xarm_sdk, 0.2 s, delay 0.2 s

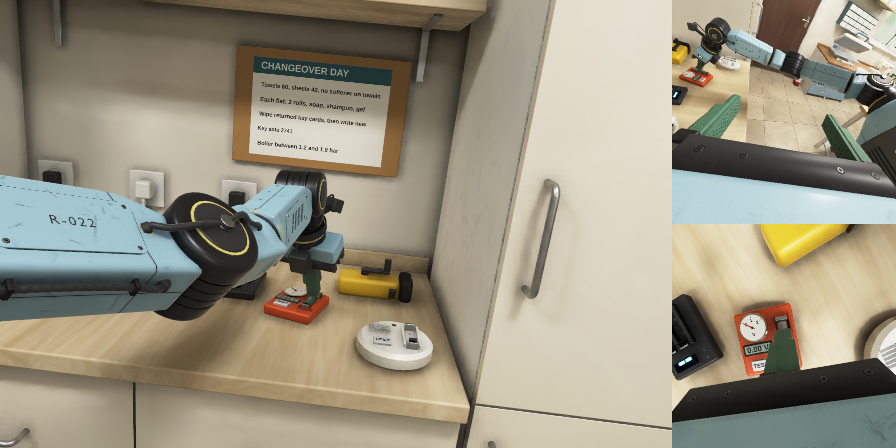R 653 -505 50, 41 -13 -91, -28 -96 1, 0. L 424 -44 342, -27 -91 -31, -96 23 17, 110. Camera -154 -565 390, 97 4 -26, 6 -99 10
right.set_servo_cartesian([653.0, -505.3, 50.0, 179.4, -25.2, -16.0])
right.set_gripper_position(0)
left.set_servo_cartesian([423.6, -44.4, 342.4, 152.0, -69.3, -77.0])
left.set_gripper_position(850)

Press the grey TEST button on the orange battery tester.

right.set_servo_cartesian([644.2, -469.9, 59.4, 179.5, -25.1, -16.0])
left.set_servo_cartesian([423.7, -44.4, 342.5, 152.0, -69.3, -77.0])
